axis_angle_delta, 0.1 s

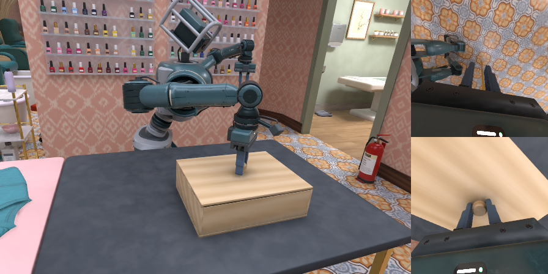R 241 -574 110, 0 -1 -100, -37 -93 1, 29. L 335 264 195, 0 0 -100, 100 0 0, 23. Base. Camera 130 -1252 457, 1 93 -36, 100 1 6

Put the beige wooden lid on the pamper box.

right position: 0.0 0.0 -0.2; rotation: 0.80 -0.57 -0.18 0.1; gripper: 0.0
left position: 0.0 0.0 0.0
base: 0.0 0.0 0.0
